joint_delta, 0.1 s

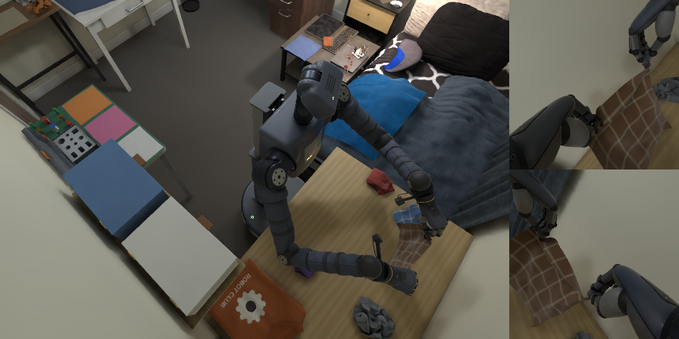R joints 41 27 -15 101 42 -75 0, 647 -203 257, 31 14 -94, 85 39 34, 0, tips 14 52 119, 21 55 125, 4 54 124, -13 51 122, -27 53 109. L joints 52 14 -41 96 25 -73 24, 649 9 251, 31 -13 -94, -85 40 -34, 0, tips 17 -52 120, 18 -58 126, 3 -52 124, -13 -49 121, -27 -51 109. Torso joints 721. Base. Camera 301 -566 1310, -29 33 -90, 79 62 -3

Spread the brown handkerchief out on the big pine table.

R518492492462502508486500t505517491i499484493m500493497r500501500l500500500 L500487495464480517507500t503481489i501522491m501507497r500500500l500500500 B500500500
